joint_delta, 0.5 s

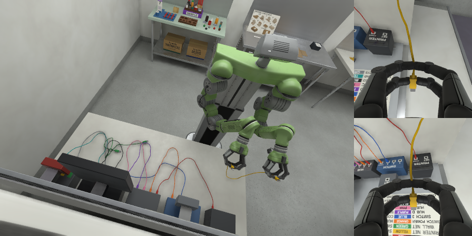R joints -39 -7 63 93 91 144 56, 513 -12 295, 70 -8 -71, 12 99 0, 0, tips 19 -5 129, 18 4 129, -18 13 130, -18 -13 130. L joints -1 -33 83 99 128 127 49, 512 216 308, 73 10 -68, -13 99 0, 0, tips 18 6 129, 18 -3 129, -18 -12 130, -18 14 130. Torso joints 723. Base. Camera 893 -345 1124, -59 -3 -81, -23 96 14

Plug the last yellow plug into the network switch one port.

R477510508507473468517501t499520482i500470472m500467473r500533471 L494507499515495489510501t500480483i500531471m500532471r500467471 B500500500
